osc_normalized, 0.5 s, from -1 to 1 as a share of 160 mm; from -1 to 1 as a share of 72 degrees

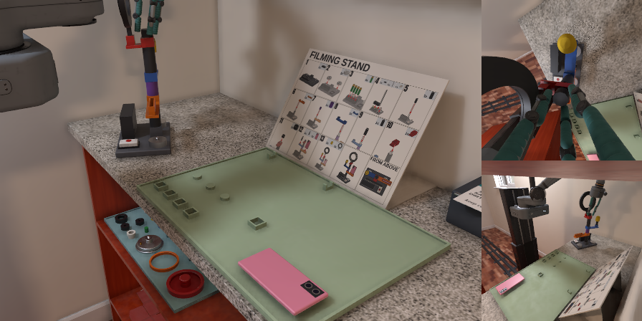R 487 325 1206, -21 2 -98, 92 33 -19, 38. Camera -2 -810 1386, 52 74 -43, 82 -57 -1

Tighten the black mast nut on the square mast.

[0.002, 0.010, 0.000, 0.003, 0.002, 0.306, 0.59]
